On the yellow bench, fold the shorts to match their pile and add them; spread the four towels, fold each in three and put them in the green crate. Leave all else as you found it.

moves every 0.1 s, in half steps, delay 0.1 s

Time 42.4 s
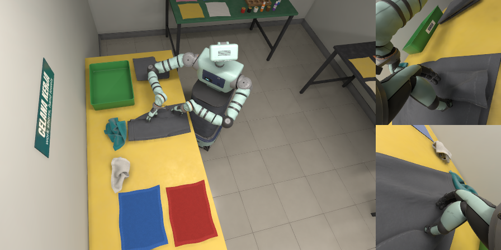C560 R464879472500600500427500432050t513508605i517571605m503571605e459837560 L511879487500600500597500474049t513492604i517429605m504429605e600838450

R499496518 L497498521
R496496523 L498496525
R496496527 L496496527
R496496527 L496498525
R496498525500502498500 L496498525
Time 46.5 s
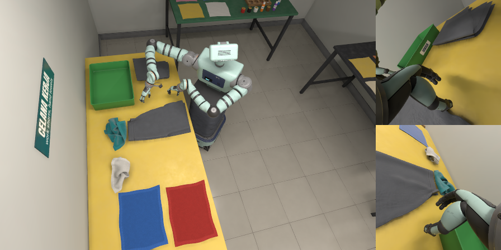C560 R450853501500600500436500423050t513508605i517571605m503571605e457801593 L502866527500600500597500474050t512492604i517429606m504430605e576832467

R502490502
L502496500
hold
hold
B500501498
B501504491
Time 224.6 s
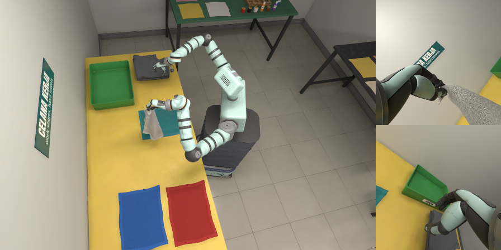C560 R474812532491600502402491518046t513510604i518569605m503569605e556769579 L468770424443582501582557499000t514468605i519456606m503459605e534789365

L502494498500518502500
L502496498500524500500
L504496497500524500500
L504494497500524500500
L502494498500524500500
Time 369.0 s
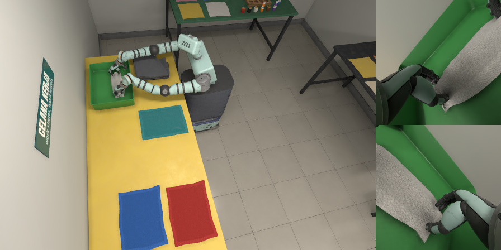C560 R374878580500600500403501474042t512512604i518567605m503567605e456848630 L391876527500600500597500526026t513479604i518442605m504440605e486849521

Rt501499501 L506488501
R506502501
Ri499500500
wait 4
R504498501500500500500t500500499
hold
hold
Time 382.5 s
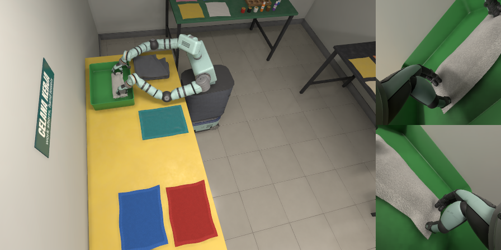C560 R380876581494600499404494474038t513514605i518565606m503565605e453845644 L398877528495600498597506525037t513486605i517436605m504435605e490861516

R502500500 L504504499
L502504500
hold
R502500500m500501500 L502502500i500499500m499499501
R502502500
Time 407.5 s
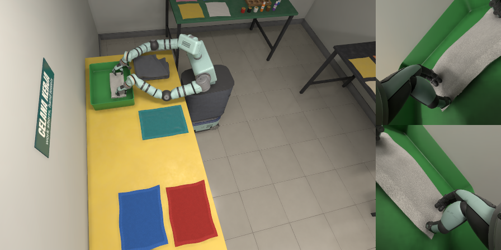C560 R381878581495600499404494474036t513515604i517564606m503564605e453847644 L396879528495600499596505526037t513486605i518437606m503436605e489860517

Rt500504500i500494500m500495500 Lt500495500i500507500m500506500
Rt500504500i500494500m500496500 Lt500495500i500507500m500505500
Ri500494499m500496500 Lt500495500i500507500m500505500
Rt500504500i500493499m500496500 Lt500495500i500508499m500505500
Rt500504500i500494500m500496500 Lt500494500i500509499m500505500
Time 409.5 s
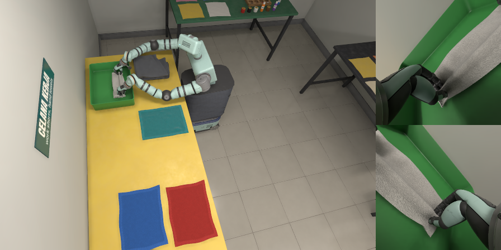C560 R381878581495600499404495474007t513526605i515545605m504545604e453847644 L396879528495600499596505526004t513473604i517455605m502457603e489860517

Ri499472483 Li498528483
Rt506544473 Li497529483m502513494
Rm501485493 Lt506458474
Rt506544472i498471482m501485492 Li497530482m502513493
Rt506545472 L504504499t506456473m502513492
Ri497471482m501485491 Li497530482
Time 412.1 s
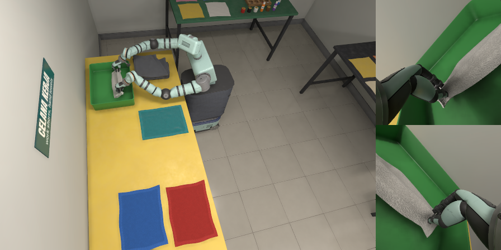C560 R378867580488599497404488474005t514525606i518542606m503542605e453842644 L393868527488599496596512526002t514473605i518456606m504459605e488855517

R489464498498500511500 L489466498498500511500
R489466498498500511500m502483490 L489466496498500511500
R489468496498500511500 L487466496498500511500
R487468496498500511500i496469480 L487466496498500511500
R487468496498500511500 L487466496498500511500
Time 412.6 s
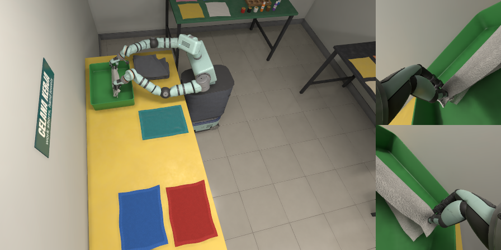C560 R374858579478597494406477475005t514525606i518543606m503542606e453839643 L388859526478597494594523525002t514472605i518456606m504459605e487850518

R485470496496500513500 L485470494496500511500
R483472495496500515500i496469480 L481470495496500513500
R479476495497500517500 L479476493497500517500
R477482494495500519500 L476482492495500519500
R474486492495500519500 L474488492495500519500
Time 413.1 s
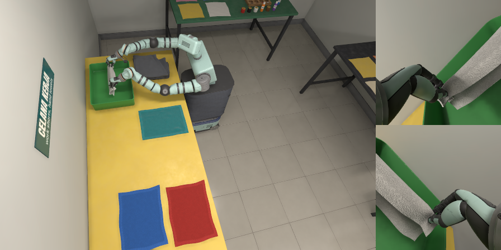C560 R368851578467594491409465475004t514526606i518543606m503542606e453837640 L382851524467594491591534524002t514472605i518455606m504459605e486845519

R475488494495500519500 L475490494495500519500t506456472
R481492495495500517500 L481492495495500517500i495533479
R487496496496500513500 L489494498496500513500
L498496498499500508500m501516490
hold
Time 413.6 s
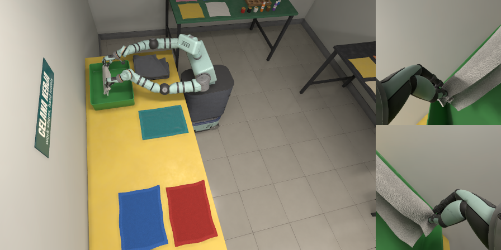C560 R360849575453587487416451477004t514526606i518543606m503542606e454837637 L374849522453587486585549522002t514471605i519455606m503458605e485843520

hold
hold
hold
hold
L506498501
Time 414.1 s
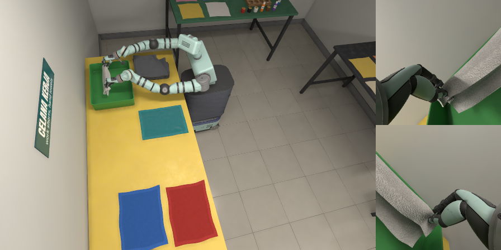C560 R360849575452587487416451477004t514526606i518543606m503542606e454837637 L374849522452587487584550523002t514471605i519455606m504458606e485844520

R504496501
hold
hold
hold
hold
R498500500499500504500 L502498498499500504500
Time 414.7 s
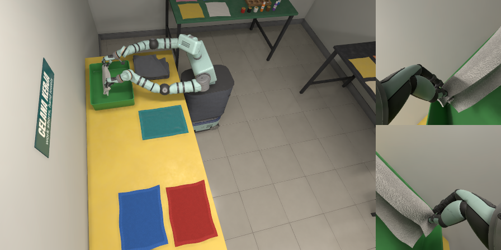C560 R360849575452587487416451477004t514526606i518543606m503542606e454837637 L374849522452587487584550523002t514471605i519455606m504458606e485844520

R492504499497500509500 L495502497497500507500
R489508498496502513500 L489508496498500511500
R488512498496502515500 L489510496496500515500
R492516499496500513500 L495512495496500515500
R500516500498500511500 L502514498500500510500
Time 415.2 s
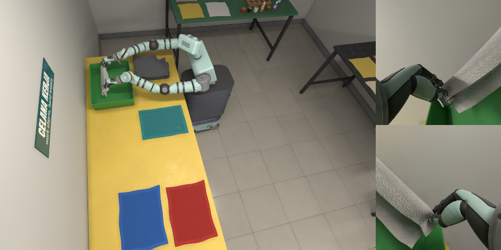C560 R356851575445582486420443479004t514526606i518543606m503542606e454839636 L371851521446583485580556521002t514471605i519455606m504458606e485845521

R511516502500500500500 L511516502502500500500
R519516505502500489500 L519516505502500489500
R523514506504500485500 L525516504504500487500
R525516506504500485500e499498504 L527514506504500487500
R527514506504500485500m502484490e499496506 L527512506504500485500
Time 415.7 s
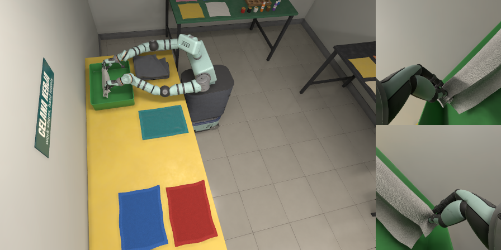C560 R358856575448584486419446478004t514526606i518543606m503542606e454843638 L373856522448584486581554522002t514471605i519455606m504458606e486849519

R526510508504500485500 L525512506503500483500
R528508508503500483500 L528510508503500483500
R530510507503500483500 L530508507506500485500
R528508508504500485500 L529508505506500485500
R528508508504500485500 L529510505504500485500e500498498
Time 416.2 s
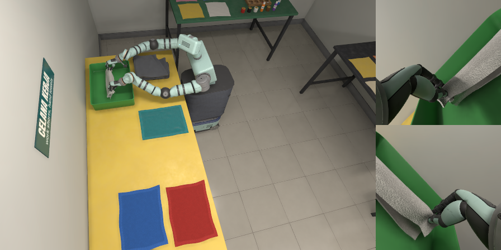C560 R365861577461591489412459477004t515525606i518542606m503541605e453842642 L380861524461591489588540524002t514471605i519455606m504458606e487852517

R530508507504500485500 L530508507504500485500e500498498
R530508507504500485500 L530508507504502485500
R528510508504500485500 L530510507504500485500
R528510508504500485500 L527510506504500485500
R528510508504500485500 L527510506504500485500
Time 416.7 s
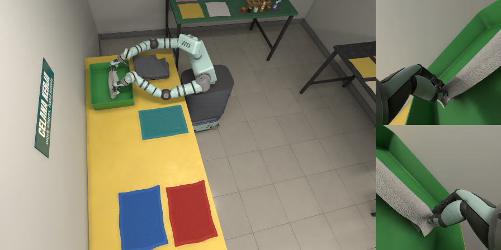C560 R373864579474596493407473475003t514525606i518542605m503540605e453843645 L388864525474596493593527525002t514472605i519456606m504459605e488855516

R527508506504500485500t506550469 L528508508504500485500
R528508508504500485500 L530508507504500485500t506455471
R528510508504500487500 L529510505504500485500
R527512506504500487500 L527512506504500485500
R525512506504500485500 L525512506504500487500
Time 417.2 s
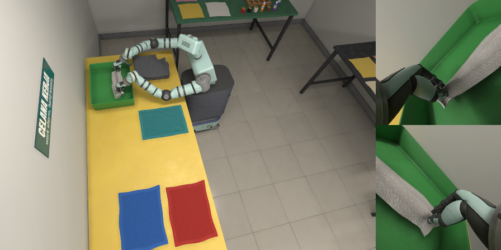C560 R380868581487599496404486474003t515525606i518541605m504539605e453844647 L395868527487599496596513526002t514472605i519456606m504460605e489857516

R521508507504500487500 L521508505502500489500
R517504505503500491500 L517506503503500491500
R511500502 L511502502501500494500
hold
hold
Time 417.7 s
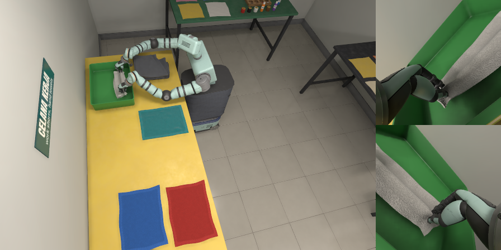C560 R385871582496600499404496474002t515525606i518541605m504539605e453844648 L399871529496600499596504526002t514472605i519456606m504460605e489859517

hold
hold
hold
L502494500
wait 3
R504490499
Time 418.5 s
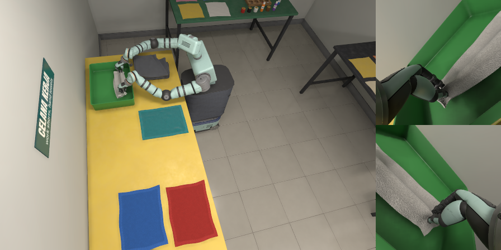C560 R385871582496600499403496474002t515525606i518541605m504539605e453844647 L399871529496600499596504526002t514472605i519457606m504460605e489858517

R506484499
R506478499
R506472501
R506468501502500498500
R508468499
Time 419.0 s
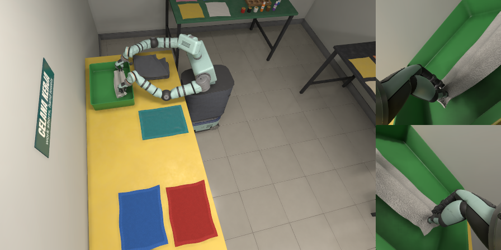C560 R385867582496600499403496474002t515525606i518541605m504539605e453842647 L399871529496600499596504526002t514472605i519457606m504460605e489859517

R508468499
R506470499 L504498501
R506476499
R506480499
L504496499
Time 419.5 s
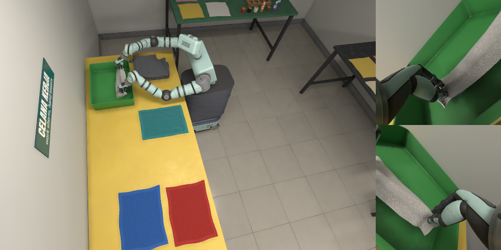C560 R386860581497600499403497474002t515525606i518541605m504539605e453839646 L399871529496600499596504526002t514472605i519457606m504460605e489859517

hold
hold
R502490502500500502500
R502482500499500504500
R498476498497500509500
R493474497496500513500
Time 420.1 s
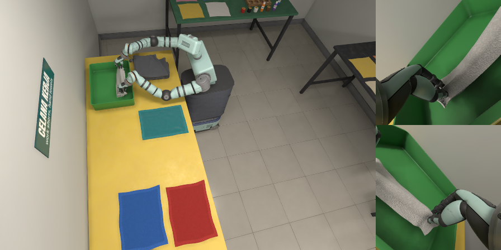C560 R386858581496600499404495474002t515525606i518541605m504539605e453838646 L399871529496600499596504526002t514473605i519457606m504460605e489859517

R489480494496500515500
R485488492497500517500
R480494491496500515500
R478498491496500515500i495470480
R478502491496500515500
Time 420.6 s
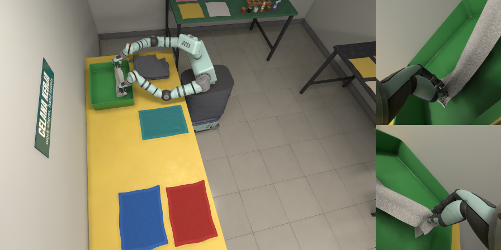C560 R381854579483598496405482474002t515526606i518542605m504539605e453838645 L399871529496600499596504526002t514472605i519457606m504460605e489859517

R480504491496500515500
R489506496498500511500m501485491
R498510500
R507516505500500498500
R512520508501500494500t505549469m501485490
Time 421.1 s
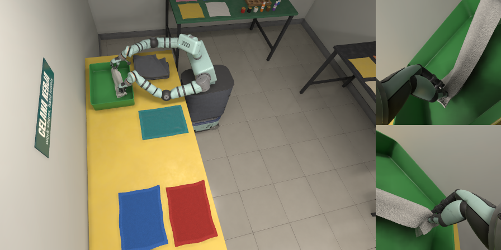C560 R376857577473596494407473474002t515526606i518542605m504540605e453840644 L399871529496600499596504526002t514472605i519457606m504460605e489859517

R514522510501500492500
R516520510502500489500
R518520509504500487500
R517520507504500487500e500500500
R518518509502500489500
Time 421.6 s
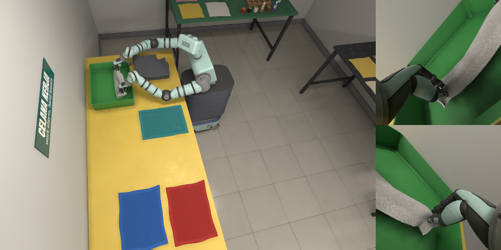C560 R380863579482598496405482474002t515526606i518542605m504539605e453843646 L399871529496600499596504526002t514473605i519457606m504460605e489859517

R518516511502500489500
R518516509502500489500
R517516507502500489500
R515514508503500491500
R511508506501500494500
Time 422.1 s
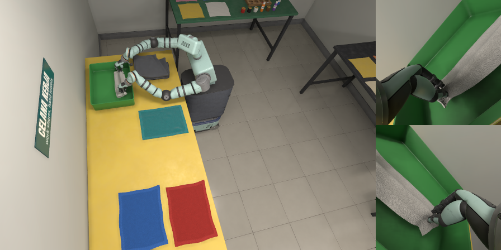C560 R384869582492600498404492474002t515526606i518541605m504539605e453844649 L399871529496600499596504526002t514473605i519457606m504460605e489859517

R509502503
R504498501
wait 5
Rt505549470 Lt505454472
Rt503543478i496477487m501493495 Lt504460479i496525486m500508495
Rt499512497i500505501m499518503 Lt500490498i499497501m499484503
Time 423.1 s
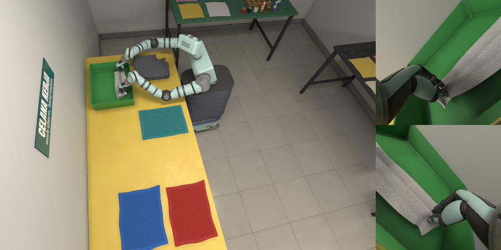C560 R385871583495600498404495473001t515526606i518541605m504538605e453844649 L399871529496600499596504526002t514473605i519457606m504460605e489859517

Rt498475500i501538502m500539503 Lt498527501i500464501m499462503
Rt498463497i501543499m499546500 Lt498539498i500459499m498455500
Rt499458495i498541495m502533498 Lt499543495i498461495m498465497
Rt500477496i498520495m502519497 Lt500523495i499478495m499481496
Rt500492498i499509497 Lt500507498i499491497m499493498
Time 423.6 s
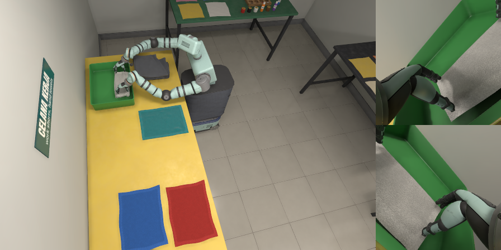C560 R385871583495600498404495474072t513497605i519580607m502582607e453844649 L399871529497600499596504526073t513504605i518420607m504417607e489859517

Rm501503499
Rt500501500
hold
Ri500503499
hold
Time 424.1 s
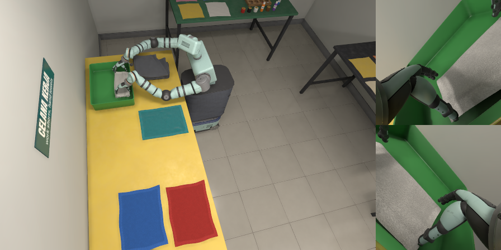C560 R385871583495600498404495474081t513489603i518586605m504589605e453844649 L399871529497600499596504526080t513511603i517411604m503410605e489859517

hold
hold
hold
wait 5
R504484501 L504484499
R504470501502500500500 L504470499
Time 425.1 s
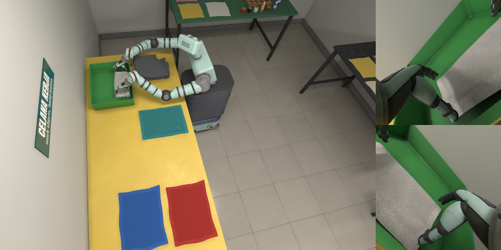C560 R385871583495600499404495474081t513489603i518588604m504589605e453844649 L399871529497600499596504526080t513511603i517411604m503410605e489859517

R504452499 L506454497502500500500
R504442499 L508442497
R508440499502502498500 L512438498
R514442498501502496500 L518442499500500498500
R528448497501500496500 L530450499501500496500
